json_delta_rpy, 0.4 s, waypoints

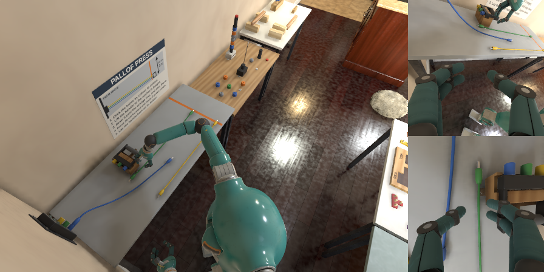R 413 -552 104, 35 1 -94, 66 -71 24, 36, tips 0 -27 145, 12 26 146, -12 26 146. L 375 -36 163, 18 -84 -52, -88 -37 31, 40, tips 0 29 145, 12 -28 146, -12 -28 146. Base. Camera 281 214 1405, -19 -55 -81, -96 26 4

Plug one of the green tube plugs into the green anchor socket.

{"right": {"position": {"x": 18.8, "y": 11.5, "z": -5.5}, "rotation": {"roll": -3.9, "pitch": 4.8, "yaw": 1.4}, "grip": 0.15, "thumb": {"thumb_x": 0.0, "thumb_y": 14.0, "thumb_z": -4.0}, "index": {"index_x": 0.0, "index_y": -10.0, "index_z": -3.0}, "middle": {"middle_x": 0.0, "middle_y": -10.0, "middle_z": -3.0}}, "left": {"position": {"x": 0.0, "y": 0.0, "z": 0.1}, "grip": 0.32, "thumb": {"thumb_x": 0.0, "thumb_y": 0.3, "thumb_z": 0.1}, "index": {"index_x": 0.0, "index_y": -0.3, "index_z": 0.1}, "middle": {"middle_x": 0.0, "middle_y": -0.3, "middle_z": 0.1}}, "base": {"forward": -0.1, "left": 0.0, "turn_left": 0.0}}
